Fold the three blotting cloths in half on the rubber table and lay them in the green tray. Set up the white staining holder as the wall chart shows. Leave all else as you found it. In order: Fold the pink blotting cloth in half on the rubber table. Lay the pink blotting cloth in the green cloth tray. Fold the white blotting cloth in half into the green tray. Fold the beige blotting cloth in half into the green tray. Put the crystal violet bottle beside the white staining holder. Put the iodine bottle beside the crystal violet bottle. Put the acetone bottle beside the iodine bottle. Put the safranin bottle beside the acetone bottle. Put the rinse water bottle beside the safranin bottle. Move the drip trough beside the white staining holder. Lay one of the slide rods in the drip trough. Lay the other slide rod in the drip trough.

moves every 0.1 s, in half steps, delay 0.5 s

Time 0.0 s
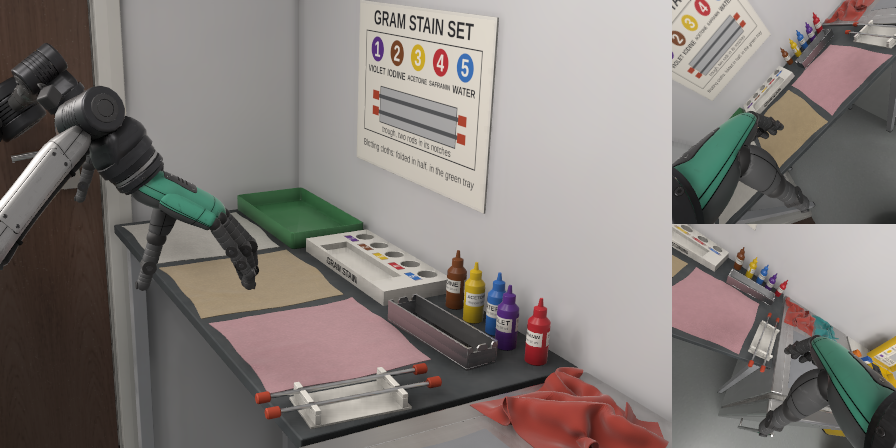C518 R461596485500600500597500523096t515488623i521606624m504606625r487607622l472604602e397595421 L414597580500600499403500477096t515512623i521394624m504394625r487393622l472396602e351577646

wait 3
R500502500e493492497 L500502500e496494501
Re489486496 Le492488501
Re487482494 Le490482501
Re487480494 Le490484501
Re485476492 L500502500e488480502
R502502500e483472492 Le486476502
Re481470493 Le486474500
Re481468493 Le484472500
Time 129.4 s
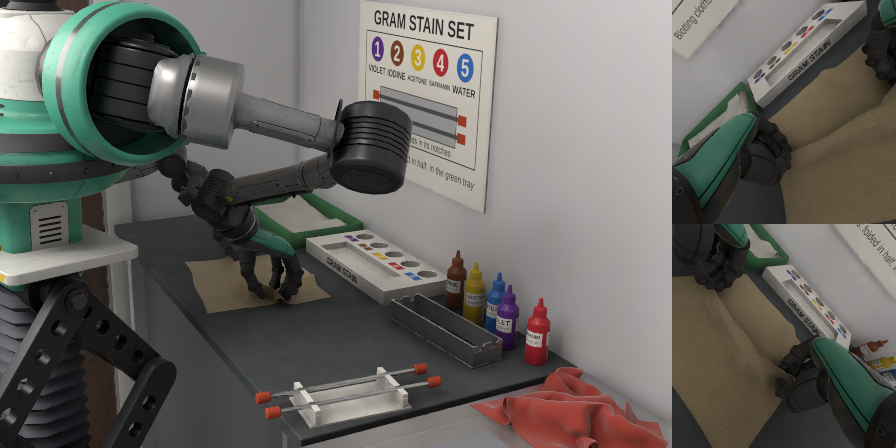C518 R471643587500600500573500569019t517535622i521566624m504572624r487573622l472574609e511563515 L454642632502600500407502463000t517453618i520441623m504435624r487436622l472434610e347610615

Rt499492501i500499500 Lt499508503m500501501
Rm500495499 Lt499508503i500498501
Rm500494499
Lm500502500r500501500
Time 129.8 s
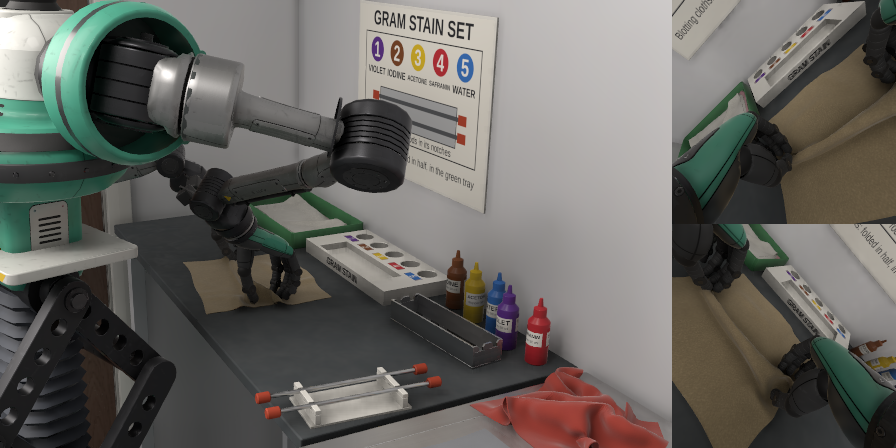C518 R471643587501600500573499569031t515526624i521571625m504573626r487571622l472573609e511563516 L454641632503600500407502463004t516458620i520441624m504437624r487441622l472439610e347609615

Rm500497499 Ll500501500
hold
Rt500494501 Lt500503501
Rt500495501i500499500m500499500r500498500l501498500
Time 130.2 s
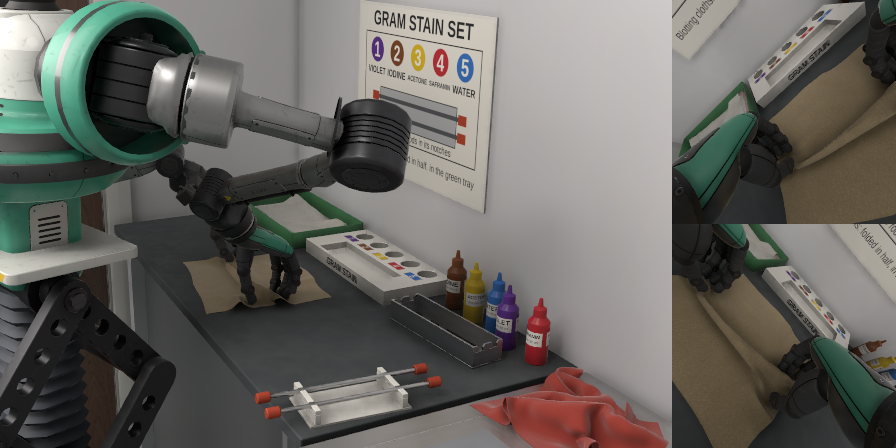C518 R471643587501600500573499569032t515523624i521570625m504571626r487571622l472573609e511563516 L454641632503600500407503463010t515463623i521439625m504436625r487442622l472440610e347609615

Rt501500500i500498500r500494500l501494500 Lr500499500l500499500
Rt501508499i500495499m500499500r500492500l500493500 L496506499t500504501i500498500m500501500r500496500l500496500
Rt501514497i500491498m500497499l500494500 Lt500505501m500501500r500494500l500493500
Rt501515497i500490498 Lm501500500r500494500
Rt501511497m500497499r500498500l500498500 Lt500504501m500501500
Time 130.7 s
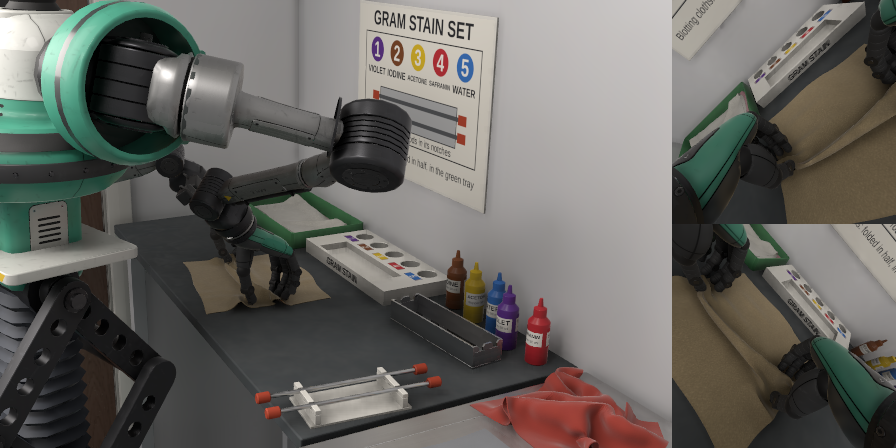C518 R471643586500600500573500569029t515524624i521570625m504567625r487571622l472573609e511563516 L454641632503600500407503463012t515465624i521439625m504436625r487443622l472441610e347609615

Rt501508498i499494499m500496500r500497500l500497500 Lt501500500r500502500l501502500
Rt500503499 Lt501495499i500502500r500505500l501505500
Rt499489503i500503501m500503501r501500500l500500501 L496506499t501492498i500504499m500503499
Rt499488504m500504501r500505500l500505500 Lt501492498
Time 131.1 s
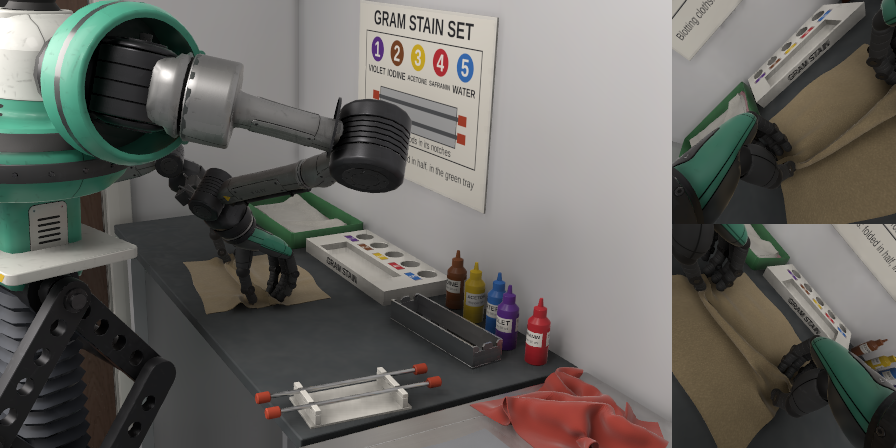C518 R470643586500600500573500569015t515534622i521564624m504564624r487563622l472565609e511563516 L453641631503600500407503463016t515467624i521437625m504436625r487438622l472435610e347609615

Rt499493503i500501501m500501501r500502500l500502500 Lt501491498i500504499m500504499
Rt500501500r500497500l500497500 Lt501488495i500506498m500506498
Rt501508498i500496499m500497499l500495500 Lt501490496r500501500l500501500
Rt501513496i500493498m500495499r500496500l500496500 Lt501493498m500505499
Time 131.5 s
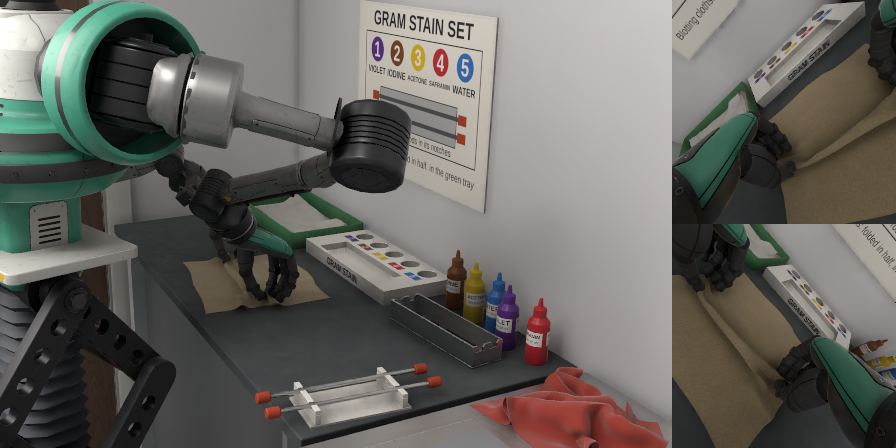C518 R470643586500600500573500569009t516538621i521562624m504562624r487561622l472563609e511563516 L453641631503600500407503463012t515464623i521439625m504435625r487441622l473439610e346609615

Rt501516494i500491497m500494498 L496504501t501490496i500507498m500505499
Rt501516493i499489496m500494498r500498500l500499500 L496504499t502486494i500509497m500506498
Rt501510496i499491497l500498500 Lm500507498r500501500l500501500
Rt501508497i499492498 Lt501488495
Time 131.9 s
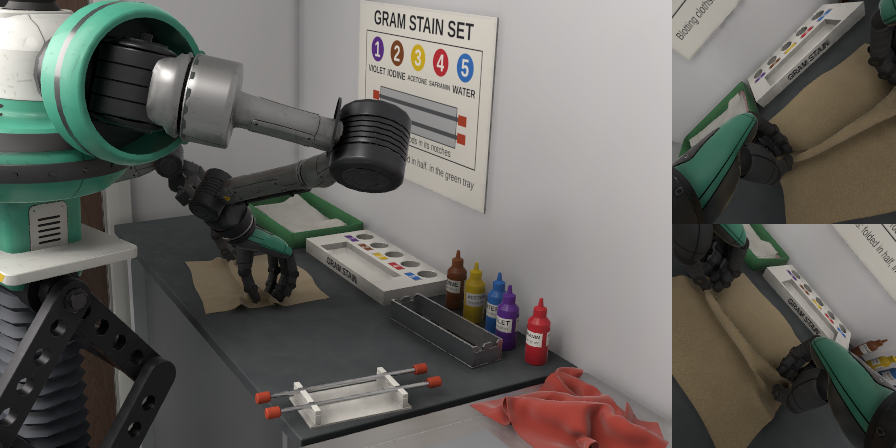C518 R470643586500600500573500569014t515534623i521563625m504563625r487561622l472563610e511563516 L453641631503600500407503463002t516457621i521442624m504437624r487441622l473440610e346609614

Rt502514494i500488496m501495499r500499500 Lt502483492i499512496m501507498r500502500l500501500
Rt502517492i500486495m501494498r500498500l500499500 Lt502482492l500501500
Rt502519490i499484494m500493497l500498500 L496506501t503478489i499515494m501508497
Rt502520490i499483494m500492497r500498500 Lt503477488i499517493m500509497l500501500
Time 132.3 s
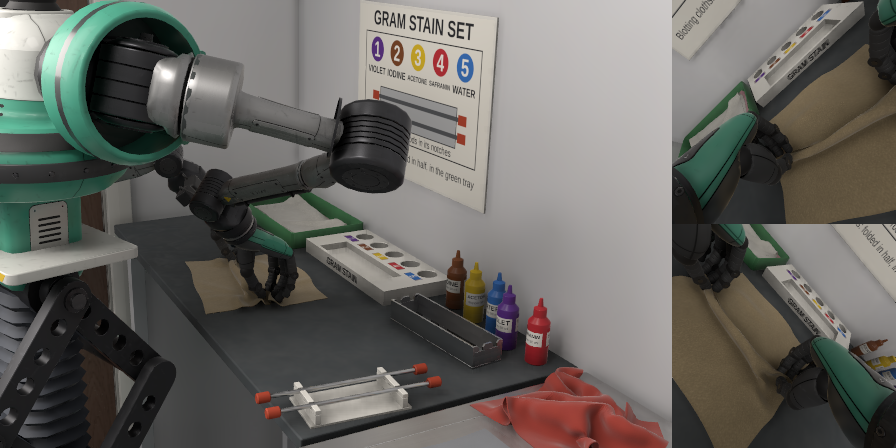C518 R470643586500600500573500569000t516546620i521560624m504558624r488558622l472560609e511563516 L453641631503600500407503463000t516456621i521441624m504439624r487443622l473441610e346609614

L496506499m500510497r500501500l500502500
Rt502520489i499482493 L496506499m500510496
Rt502520489i499481493m500493497r500498500l500498500 Li497518493m501511496r500501500
Lt503477488r500501500
Lt503477487
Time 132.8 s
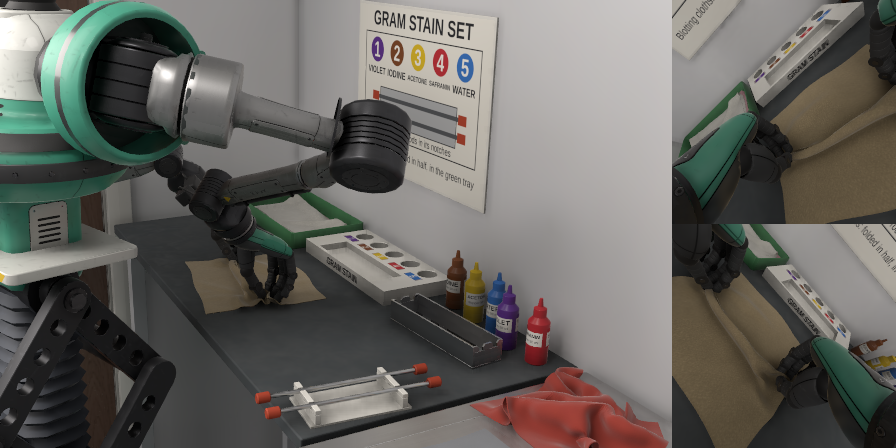C518 R470643586500600500573500569000t517547620i521560625m504557624r488556622l472558609e511563516 L453641631503600500407503463000t516454621i522441625m504439625r487444622l473442610e346609614

Rt502521488i499481492m501493497 Li500520492r500501500l500501500
Ri499480492 Lm500512495r500501500
Rr500499500
Rl501499500 Li496516493r500501500l500501500
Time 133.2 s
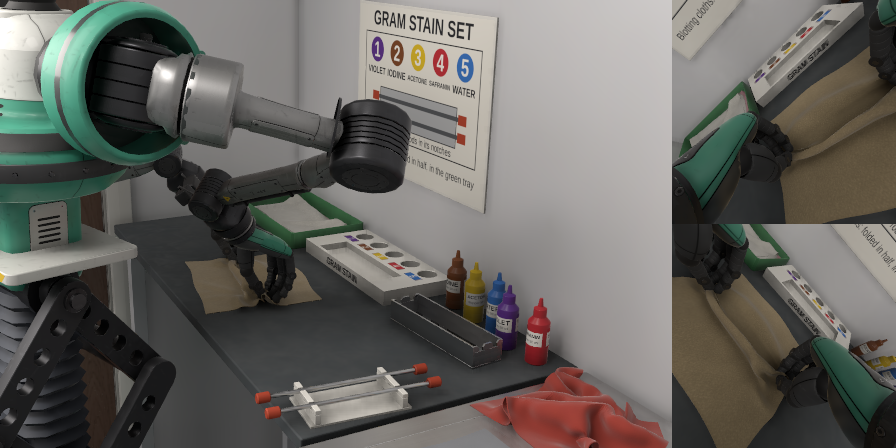C518 R470643586500600500573500569000t517548620i521560625m504555624r488554622l472556609e511563515 L453641631503600500407503463000t516452621i521441625m504440625r487445622l473444610e346609614

Lt503485491
hold
Rt501522488
L496504503
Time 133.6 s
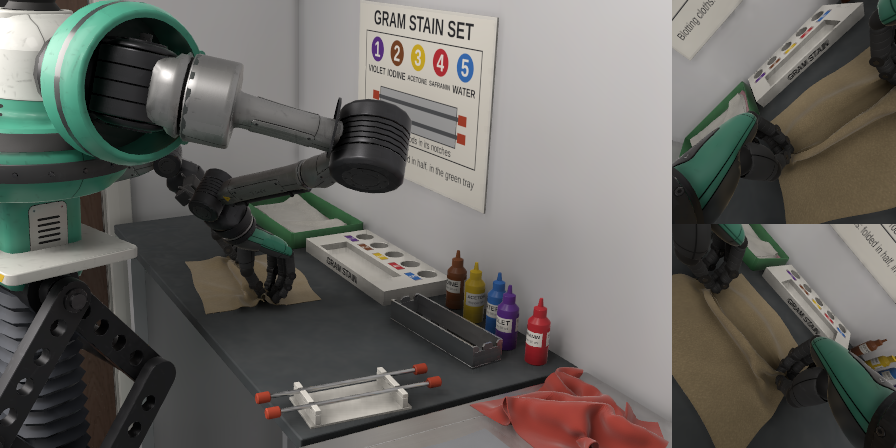C518 R471643586501600500573499568000t518547620i522560625m504554624r488553622l472555609e511563515 L453641631503600500407503463000t516447619i524446624m504440626r487447622l473445610e346609614

R497498505 L497498505
R499490508 L497490508
R502484512 L499484510
R504480512 L501480508
R504474514 L501472510500496500500m502510496r500501500
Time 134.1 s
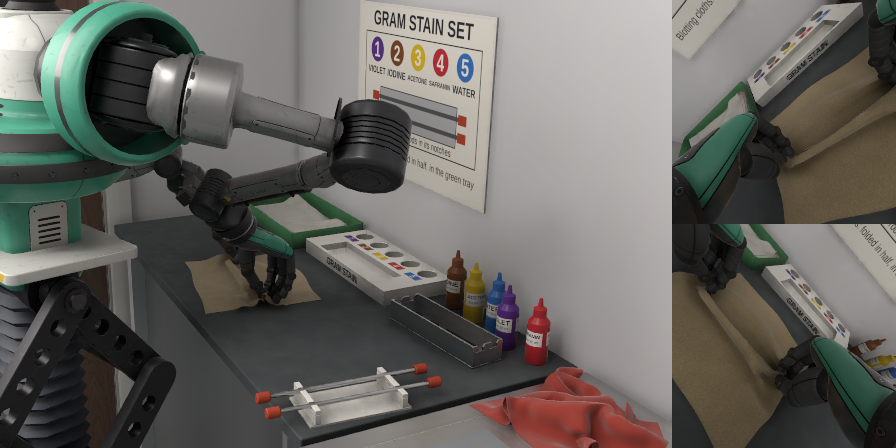C518 R471643586501600500573499568000t519548620i523560625m504554624r488552622l473554609e511563515 L453641631503600500407503463000t514445617i522448624m503441625r487447622l473445610e346609614

R503466518502498500500 L500466514500492500500i498513494l500501500
R503462520 L499464518500490500500
R503462522500498500500 L499464520500490500500t505485492m501510495
R501464522500496500500 L499462520500492500500
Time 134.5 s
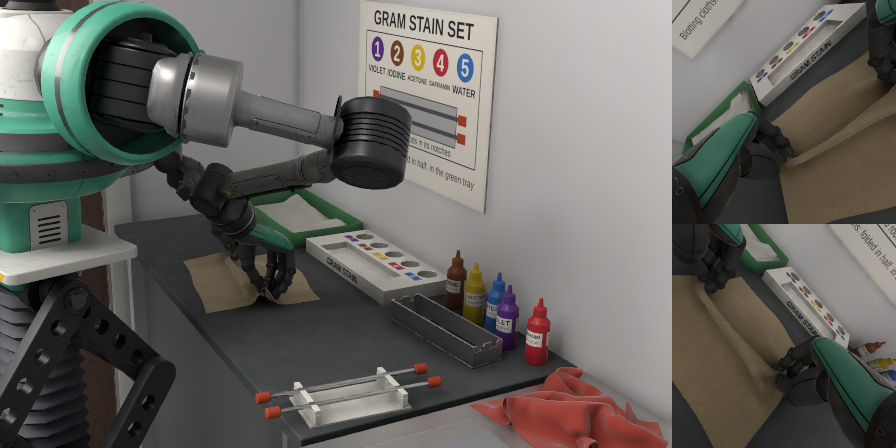C518 R471640588500600500573500568000t518549620i524560625m504553624r488552622l473554609e511561516 L452639632502600500407502463000t514444617i522448624m503442625r487447622l473445610e346609616

R503462522 L499462518500492500500m500511495
R501460522500498500500 L495460521500492502500t504485491
R498456527500498498500 L491456524500494502500m501511495
R494456529500496498500e500474526 L488456528500494500500
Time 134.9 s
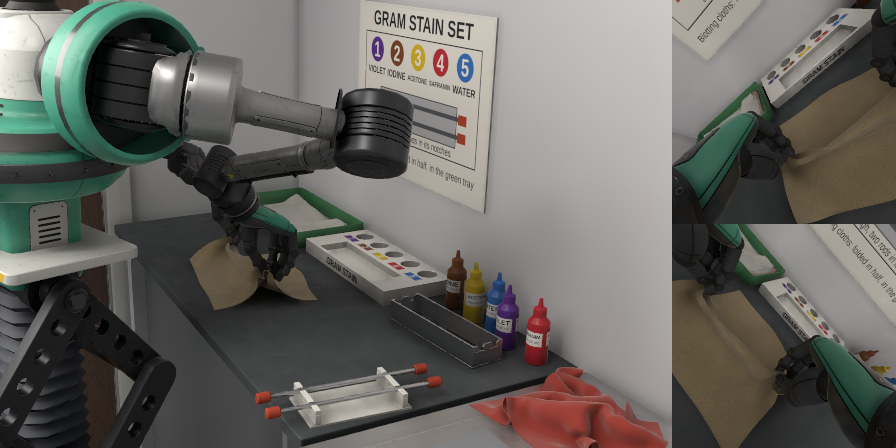C518 R471633592500600500572500569000t518549620i524560625m504553624r488552622l473554609e512558517 L452632636502600500410502457000t515445617i523449623m504442625r487448622l472446610e348608617

R494456531 L488456528500494500500
R494456531500498500500 L488456528500494500500
R496456529500498500500 L490456526500494500500
R499470518 L492472517
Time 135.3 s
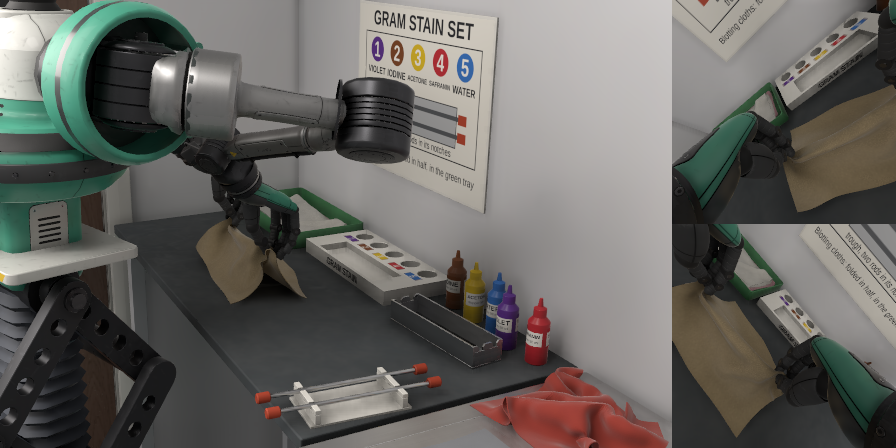C518 R472625597501600500571499571000t518549620i524560625m504553624r488552622l473554609e512554520 L451623640502600500412502452000t514444618i523449623m503442626r487448622l472446610e351607620

R499488506500498500500 L497488507
L500498500
hold
hold
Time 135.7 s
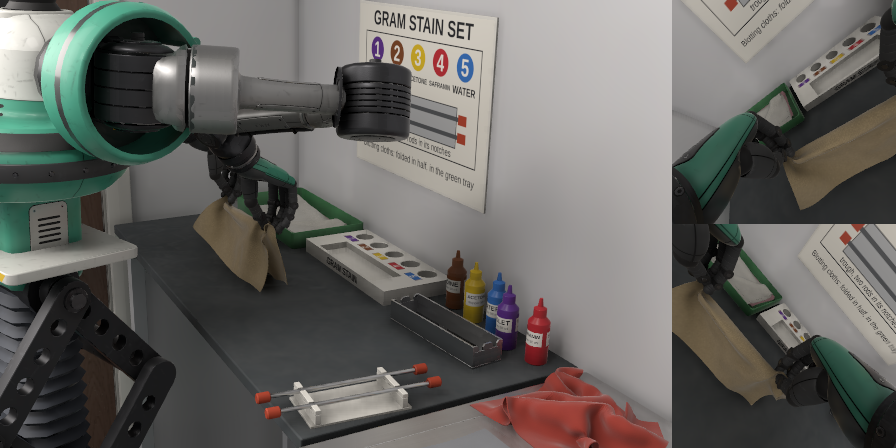C518 R471616603501600501569499572000t518549620i524560625m504553624r488552622l473554609e512550525 L449614646502600500414502448000t514444618i523449623m503442626r487448622l472446610e352605624

hold
hold
hold
hold
